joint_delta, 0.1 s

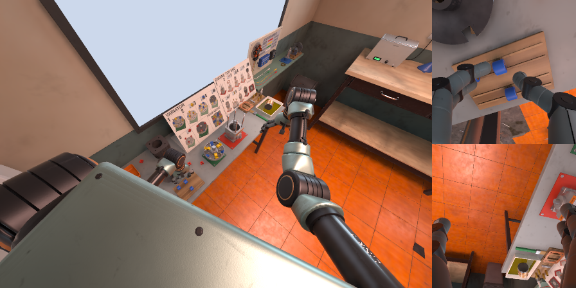R joints 46 -19 59 -14 -101 -78, 636 -62 292, 9 2 -100, 2 100 2, 126, tips 0 -75 146, 12 74 147, -12 74 147. L joints -19 17 106 16 -86 141, 314 315 70, 0 -1 -100, 72 -69 0, 34, tips 0 19 146, 12 -23 146, -12 -41 147. Torso joints 905. Base. Camera 117 32 854, 51 23 -83, 41 -91 0

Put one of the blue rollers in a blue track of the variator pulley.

L498500494499507497501t500501500i500500500m500500501 B500500500
